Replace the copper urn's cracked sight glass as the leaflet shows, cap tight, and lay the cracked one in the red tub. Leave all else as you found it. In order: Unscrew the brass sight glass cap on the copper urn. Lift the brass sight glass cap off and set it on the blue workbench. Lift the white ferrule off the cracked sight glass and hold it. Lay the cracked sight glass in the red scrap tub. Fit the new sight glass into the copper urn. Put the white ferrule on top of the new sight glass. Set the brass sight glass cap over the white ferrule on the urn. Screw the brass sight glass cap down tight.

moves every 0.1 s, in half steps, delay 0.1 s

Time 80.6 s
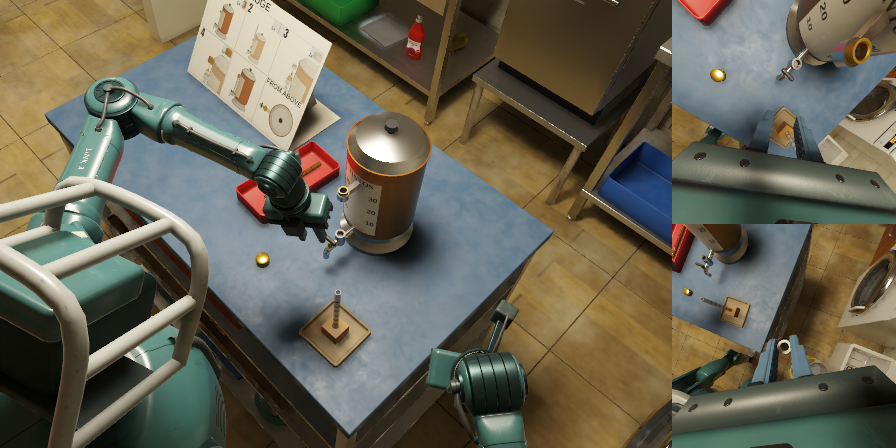C556 R551708328509591541598500478018e548685235 L498738403526596508592477467029e415680432

L525476449512564505500
L524476451513562504500
L526474450513562502500
L525476449513564502500
L525476449513564504500e544482484
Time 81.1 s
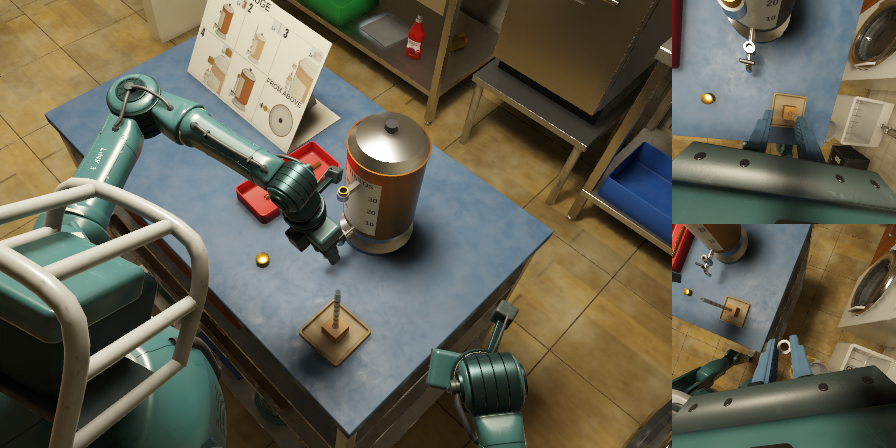C556 R551708328509591541598500478018e548685236 L504732390526596504560487421032e426676429

L523478449513562504503e544480481
L522484452512558505500e543484479
L521496458511552503500e536494483
L514514475507534501500e526506489
L504530491e510512497
